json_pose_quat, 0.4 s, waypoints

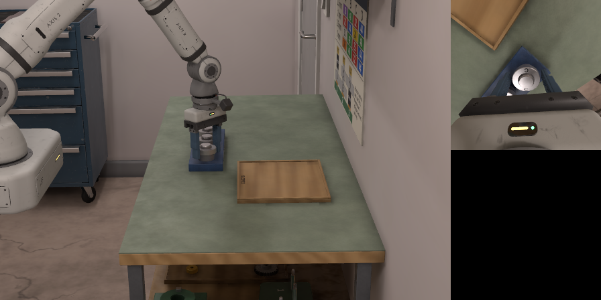R 524 287 46, 0 0 -100, -69 -72 0, 64. Base. Camera 623 -1590 703, -2 94 -33, 100 2 -2
{"arm": {"position": [0.524, 0.287, 0.046], "rotation": [0.000, 0.928, -0.372, -0.001], "gripper": 0.064}, "base": [0.000, 0.000, 0.000]}

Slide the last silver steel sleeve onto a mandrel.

{"arm": {"position": [0.524, 0.287, 0.050], "rotation": [0.003, 0.928, -0.373, -0.001], "gripper": 0.072}}
